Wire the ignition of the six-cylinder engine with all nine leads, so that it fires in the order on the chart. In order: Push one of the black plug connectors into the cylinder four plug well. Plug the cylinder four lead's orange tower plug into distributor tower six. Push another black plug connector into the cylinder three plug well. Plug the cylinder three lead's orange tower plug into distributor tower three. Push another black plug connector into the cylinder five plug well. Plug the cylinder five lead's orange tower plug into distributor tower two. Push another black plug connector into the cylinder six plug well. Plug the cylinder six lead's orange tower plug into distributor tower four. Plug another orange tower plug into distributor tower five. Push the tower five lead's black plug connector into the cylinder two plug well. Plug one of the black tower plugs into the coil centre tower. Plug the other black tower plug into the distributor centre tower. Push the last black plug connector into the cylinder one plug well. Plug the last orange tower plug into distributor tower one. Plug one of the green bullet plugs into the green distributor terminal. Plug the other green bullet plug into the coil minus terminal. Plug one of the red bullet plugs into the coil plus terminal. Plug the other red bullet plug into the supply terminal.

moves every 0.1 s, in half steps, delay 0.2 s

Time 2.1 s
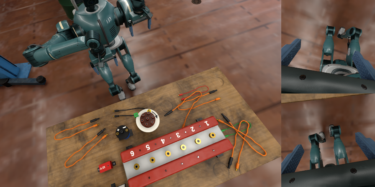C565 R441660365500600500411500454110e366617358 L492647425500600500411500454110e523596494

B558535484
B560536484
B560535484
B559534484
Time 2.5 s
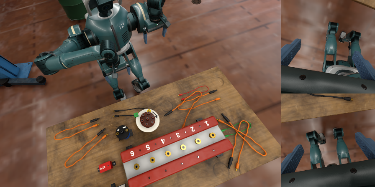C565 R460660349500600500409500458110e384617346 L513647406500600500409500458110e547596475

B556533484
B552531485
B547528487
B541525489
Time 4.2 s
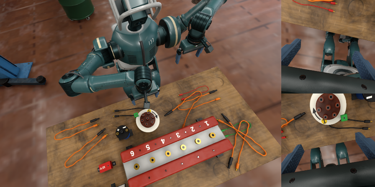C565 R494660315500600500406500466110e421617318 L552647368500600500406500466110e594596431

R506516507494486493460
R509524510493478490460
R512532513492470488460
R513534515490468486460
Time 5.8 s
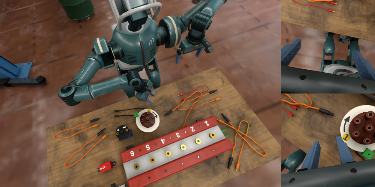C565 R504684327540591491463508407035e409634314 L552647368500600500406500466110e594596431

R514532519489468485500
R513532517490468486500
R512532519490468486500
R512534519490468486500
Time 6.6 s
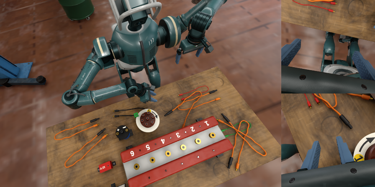C565 R510698335561579503511496401035e404648315 L552647368500600500406500466110e594596431

R503504503499496498500
hold
hold
hold
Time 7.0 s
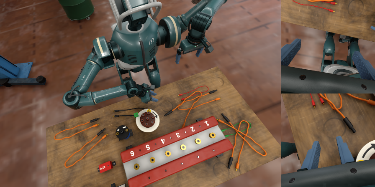C565 R511700336563577506517493402035e404651315 L552647368500600500406500466110e594595431

hold
L504500499498498501500
L508500498499494502500
L513500496497488503500
L519500494493482504500e504510520
L525500492492478507500e504512528
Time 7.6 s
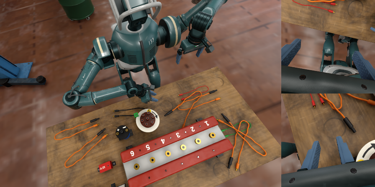C565 R511700336563577506517493402035e404651315 L553647368499600499406499465110e595596431

R500500500 L529498491490476509500e509516529
L534500490491470511500e511520530
L541502490489466512500e512524534
L545504489488464514500e515530537
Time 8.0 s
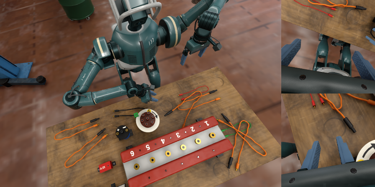C565 R511700336563577506517493402035e404651315 L558647366495600493413492451110e597599436

L547508490486462517500e516536539
L549512489487458519500e518542538
L551514489488456522500e517546537
L550518487489456524500e519550534
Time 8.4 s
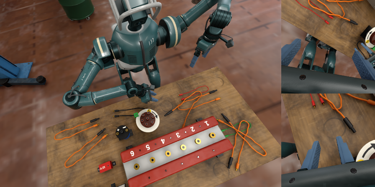C565 R511700336563577506517493402035e404651315 L567647364487598482431478431110e600605444

L550524485489456526500e519556530
L547530482490458530500e520560525
L540536480491458532500e520564523
L534542475493460533500
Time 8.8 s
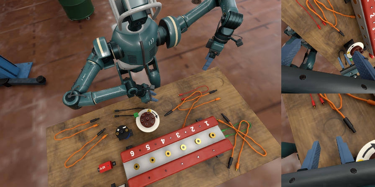C565 R511700336563577506517493402035e404651315 L578651361478592468462461416110e604616451

L527546471496462535500e521572502
L517552466498464536500e520574498
L505554461498468536500e519572486
L493556456500472535500e518568478
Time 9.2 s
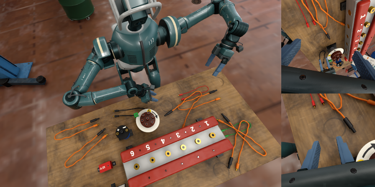C565 R511700336563577506517493402035e404651315 L586660356467583455500452412110e608631454

L481556451504476534500e515564468
L470556449506480534500e516562462
L460556445508482533500
L450552444509486529500e510556445
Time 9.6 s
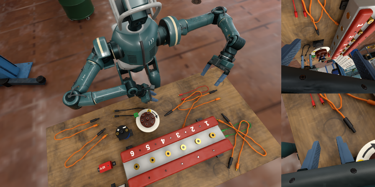C565 R511700336563577506517493402035e404651315 L585671347457573447531457415110e612646450

L440550445512490526500e510526443
L434544449513492521500e507516441
L431544452512494519500e504520438
L427544457513496515500e502518437
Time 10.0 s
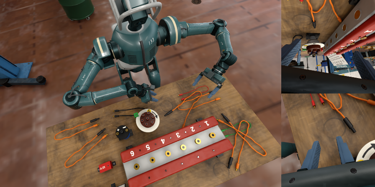C565 R511700336563578506517493402035e404651315 L575683335446565447548472417110e615657438

L428538461514498511500e501506433
L429536467513498509500e497500434
L433534472512498505500e497494440
L437534479511500503500e492492440
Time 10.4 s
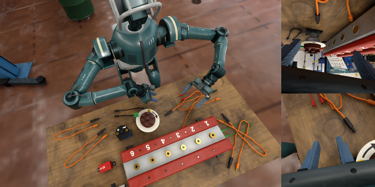C565 R511700336563578506517493402035e404651315 L559692325440564451553486417110e615661423

L445532483513500500500e491490442
L452530485512500498500e493482450
L459530489509500495500e489482451
L464526492507500496500e490482459
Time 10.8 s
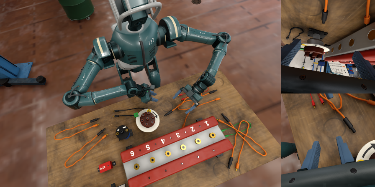C565 R511700336563577506517493402035e404651315 L546699320439566457554495416110e614659410

L472524496507500496500e488480462
L478522496507500494500e490482467
L482518497505500494500e492482475
L487514498503500495500e494482481
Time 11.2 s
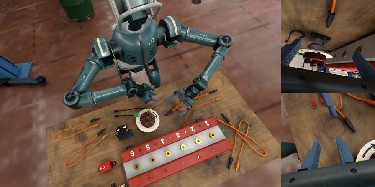C565 R511700336563577506517493402035e404651315 L538705318441571461554499416110e611655401

L491510498503500497500e496486487
L494508500e494492487
L498506501501498498500
hold
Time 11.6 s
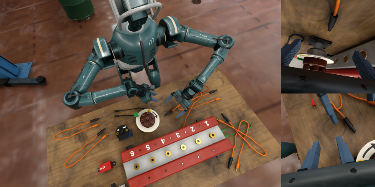C565 R511700336563577506517493402035e404651315 L534708318443574463554500416110e610652396

L500500500500500500500
hold
L500500500
L500500500500500500460
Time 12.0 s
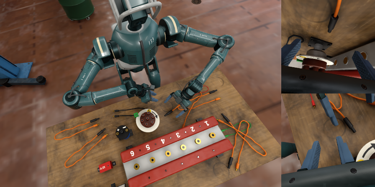C565 R511700336563577506517493402035e404650315 L534709318444574464554500416110e609651395

L500504500500500500460
L500510500500500500460
L500516500500500500460
L500520500500500500460
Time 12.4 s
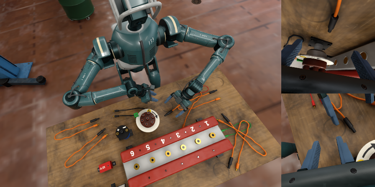C565 R511700336563577506517493402035e404650315 L534709318444574464554500416101e610651396

L500522500500500500460
L500522500500500500460
L500524500500500500465
L500524500
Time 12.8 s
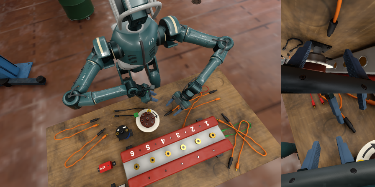C565 R511700336563577506517493402035e404650315 L534713318444574464554500416065e609653395

L500520500
L500514500
L500508500
hold
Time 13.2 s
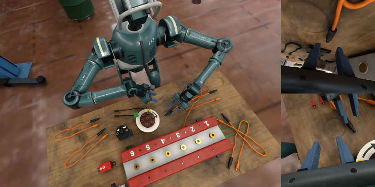C565 R511700336563577506517493402035e404650315 L534718318444574464554500416029e609655394

hold
L498506501
L496512499501502498500
L495522497503502495500
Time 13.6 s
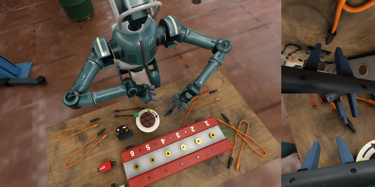C565 R511700336563577506517493402035e404650315 L534719318444574464554500416030e609656394

L495526497503500495500
L498528499
L498526501
L500518500
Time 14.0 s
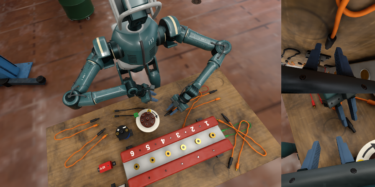C565 R511700336563577506517493402035e404650315 L533723317445576465554500416030e607657392

L500510500
L500506500
hold
hold
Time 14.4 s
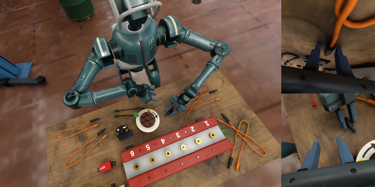C565 R511700336563577506517493402035e404650315 L533727317446576465554500416029e607658391

L500504500502500499471
hold
hold
hold
hold
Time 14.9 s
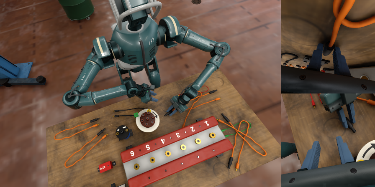C565 R511700336563577506517493402035e404650315 L533727317446576465554500416018e607658391

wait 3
R504500505 L499494502
R511500515 L499482502
R524500532 L500462500
R535502546 L503448503498502499500
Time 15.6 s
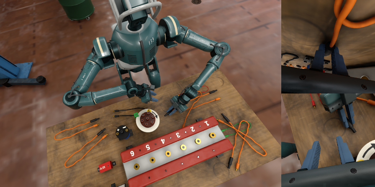C565 R511700337563577506517493402035e404651315 L533727317446577465554500416016e607658391

R545502559 L509442516496508495500e512462517
R550500568500500500535 L518446526493512490500e514460527
R551500572 L530452543491518484500e520470544
R549500571 L540460555487522479500
